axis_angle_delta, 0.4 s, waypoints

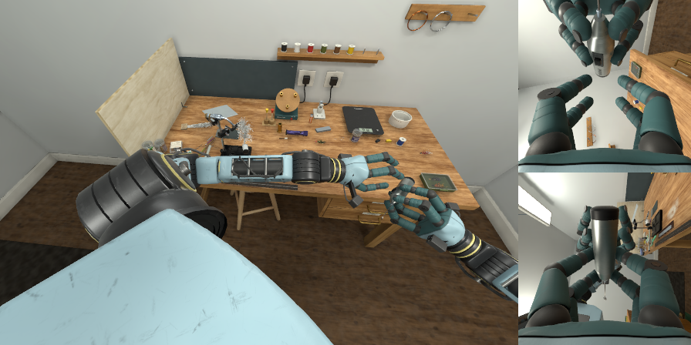R 507 46 250, -15 97 18, -5 17 -98, 18, tips 19 -17 129, 19 17 130, -19 14 130, -19 -13 129. L 549 94 254, 79 -59 -17, -5 22 -98, 34, tips 18 25 131, 19 -25 131, -19 -25 131, -19 25 131. Camera 102 59 658, 39 48 -79, 78 -63 0

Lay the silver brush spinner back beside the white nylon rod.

right position: 0.0 0.0 0.0; rotation: 0.35 -0.90 0.24 0.1; gripper: 0.3; thumb: 0.0 2.0 -0.9; index: 0.1 -3.3 -1.8; middle: 0.1 -3.1 -1.9; ring: 0.1 3.0 -1.8
left position: 0.8 -0.4 0.2; rotation: -1.00 -0.08 -0.01 2.5; thumb: 0.0 0.0 0.0; index: 0.0 0.0 0.0; middle: 0.0 0.0 0.0; ring: 0.0 0.0 0.0
